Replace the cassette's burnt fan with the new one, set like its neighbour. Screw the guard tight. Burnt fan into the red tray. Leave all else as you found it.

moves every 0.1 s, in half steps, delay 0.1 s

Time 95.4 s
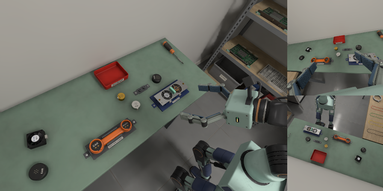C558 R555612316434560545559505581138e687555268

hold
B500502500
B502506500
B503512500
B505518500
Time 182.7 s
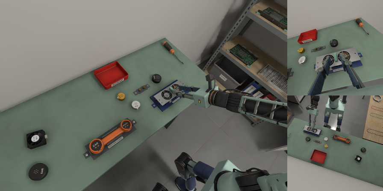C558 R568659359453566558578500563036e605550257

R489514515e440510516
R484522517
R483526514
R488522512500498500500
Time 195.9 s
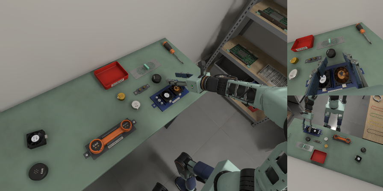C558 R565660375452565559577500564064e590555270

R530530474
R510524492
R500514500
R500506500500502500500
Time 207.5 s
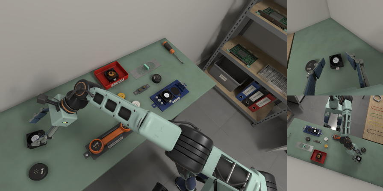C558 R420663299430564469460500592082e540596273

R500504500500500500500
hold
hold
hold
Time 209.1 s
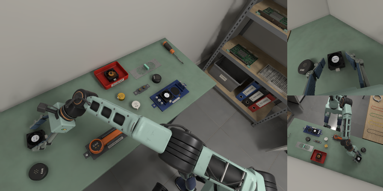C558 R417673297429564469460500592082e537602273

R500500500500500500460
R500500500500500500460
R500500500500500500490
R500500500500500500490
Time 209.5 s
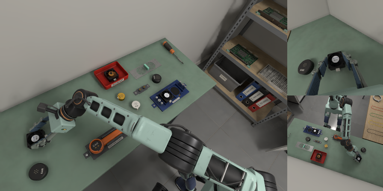C558 R417673297429563469461500592059e537602273

R500500500500500500490
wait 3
R500492500
R500478500
R505456503500502500500
R518442508500504500500
R547444522500510500500
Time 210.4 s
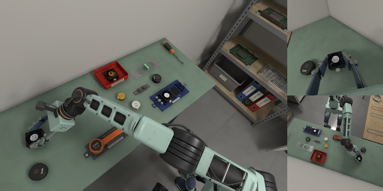C558 R417668297429563470461500592059e538600272

R572458535500516500500
R593474543500522500500
R602490547501524498500
R604498550499524497500e557434482
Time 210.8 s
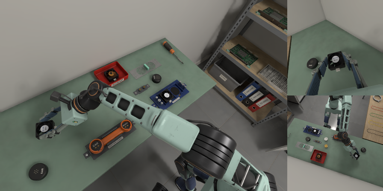C558 R431659304425563478472500596059e548583268

R602502551499524497500e553446485
R604502550501524498500
R606500551501526498500
R607500554499526497500
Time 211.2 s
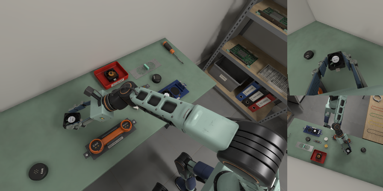C558 R454659314423563493490500600059e561570265

R602502551499524497500
R604502552500524500500
R606500551500526500500
R606500551499526497500
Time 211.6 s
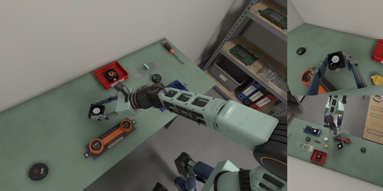C558 R477659325423563507510500600059e574561265

R606500551499526497500
R604500550500524500500
R604500550500524500500
R604500550501526498500
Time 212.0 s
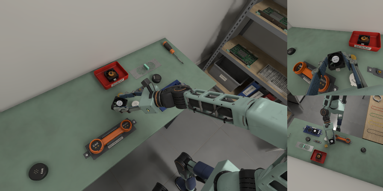C558 R500659336426563522529500596059e586556264

R606500551501526498500e540488494
R603500548498524499500
R603500550498526499500
R604500550501526498500
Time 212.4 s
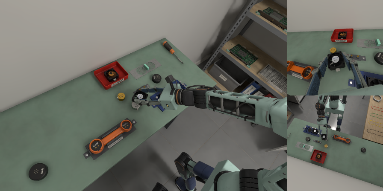C558 R523659347431563535546500589059e595553263

R606500551501526498500
R604500550500526500500
R603500548500526500500
R603502548500526500500
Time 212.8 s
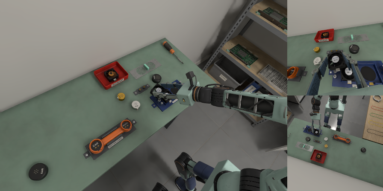C558 R546659357439564548562500578059e602551264

R597506547501524498500
R581520540501520498500
R564530529500516500500
R534530516500508500500e461512528
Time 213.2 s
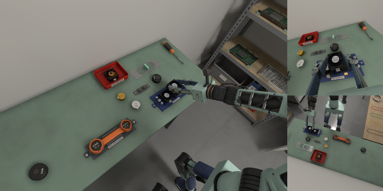C558 R567661367449564558575500566059e603552266

R513522506e467510518
R499512502
hold
hold
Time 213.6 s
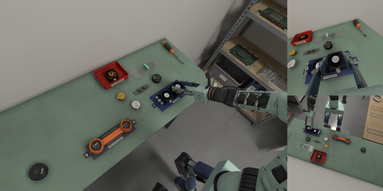C558 R572666369451564560577500564059e596554271

hold
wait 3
R501504498
R499508497
R498512499
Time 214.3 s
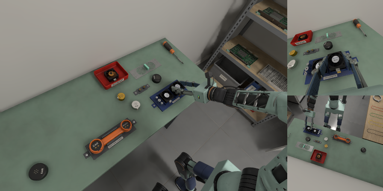C558 R572666369451564559577500564059e596554271

R500512500
R500512500
R500510500
R500512500
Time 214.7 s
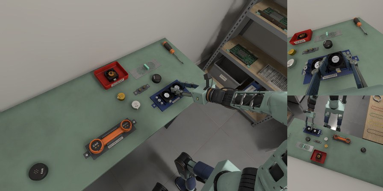C558 R571668369451564560577500564059e593555273

R500512500
R500510500
R500510500
R500500500
